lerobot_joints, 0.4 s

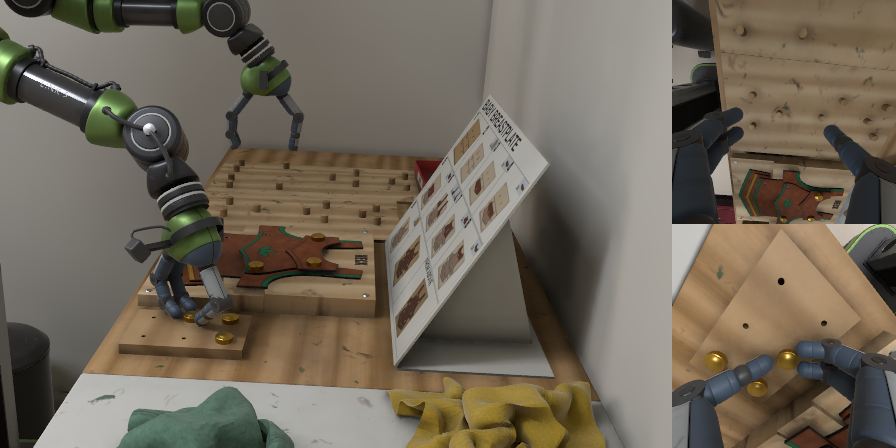R joints 15 -19 89 -34 -40 -127, 345 -332 -15, 0 -1 -100, -67 74 -1, 22, tips 0 -19 128, 12 20 130, -12 20 130. L joints -10 -16 108 -4 -52 -173, 417 166 104, -1 -1 -100, 100 -8 -1, 89, tips 0 53 145, 12 -52 147, -12 -53 146. Torso joints 832. Base. Camera 465 -1261 453, 6 94 -33, 100 -5 4
{"right_j1.pos": 14.7, "right_j2.pos": -18.6, "right_j3.pos": 88.8, "right_j4.pos": -33.9, "right_j5.pos": -39.9, "right_j6.pos": -126.8, "right_grip.pos": 18, "right_thumb_x.pos": 0.0, "right_thumb_y.pos": -19.4, "right_thumb_z.pos": 127.9, "right_index_x.pos": 11.5, "right_index_y.pos": 20.0, "right_index_z.pos": 130.3, "right_middle_x.pos": -11.5, "right_middle_y.pos": 20.0, "right_middle_z.pos": 130.0, "left_j1.pos": -10.2, "left_j2.pos": -16.4, "left_j3.pos": 108.0, "left_j4.pos": -4.3, "left_j5.pos": -52.2, "left_j6.pos": -172.7, "left_grip.pos": 70, "left_thumb_x.pos": 0.0, "left_thumb_y.pos": 53.5, "left_thumb_z.pos": 145.2, "left_index_x.pos": 11.5, "left_index_y.pos": -52.2, "left_index_z.pos": 146.6, "left_middle_x.pos": -11.5, "left_middle_y.pos": -52.6, "left_middle_z.pos": 146.5, "t1.pos": 832.2, "forward.pos": 0.0, "left.pos": 0.0, "turn_left.pos": 0.0}

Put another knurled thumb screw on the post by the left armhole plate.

{"right_j1.pos": 14.7, "right_j2.pos": -18.6, "right_j3.pos": 88.1, "right_j4.pos": -33.6, "right_j5.pos": -39.5, "right_j6.pos": -126.4, "right_grip.pos": 12, "right_thumb_x.pos": 0.0, "right_thumb_y.pos": -16.4, "right_thumb_z.pos": 129.9, "right_index_x.pos": 11.5, "right_index_y.pos": 15.1, "right_index_z.pos": 130.3, "right_middle_x.pos": -11.5, "right_middle_y.pos": 14.9, "right_middle_z.pos": 130.2, "left_j1.pos": -10.2, "left_j2.pos": -16.3, "left_j3.pos": 108.0, "left_j4.pos": -4.3, "left_j5.pos": -52.4, "left_j6.pos": -172.7, "left_grip.pos": 71, "left_thumb_x.pos": 0.0, "left_thumb_y.pos": 53.2, "left_thumb_z.pos": 145.2, "left_index_x.pos": 11.5, "left_index_y.pos": -52.9, "left_index_z.pos": 146.5, "left_middle_x.pos": -11.5, "left_middle_y.pos": -52.3, "left_middle_z.pos": 146.5, "t1.pos": 831.6, "forward.pos": 0.0, "left.pos": 0.0, "turn_left.pos": 0.0}
